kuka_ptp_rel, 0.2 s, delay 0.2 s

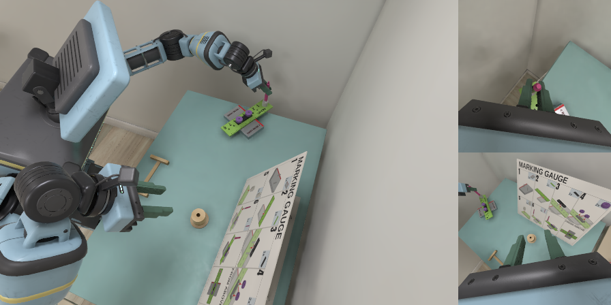R joints 141 52 -51 107 -83 101 31, 488 -240 346, 56 32 -76, 49 -87 0, 40. L joints 121 47 -73 83 -120 78 44, 714 352 106, 61 10 -79, 17 -99 1, 12. Torso joints 308. Base. Camera 647 -447 862, -6 55 -84, 99 11 0

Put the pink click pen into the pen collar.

L: PTP_REL {A1 -0.09, A2 0.02, A3 -0.01, A4 0.04, A5 -0.05, A6 -0.07, A7 0.04}
L: GRIP(7.9)
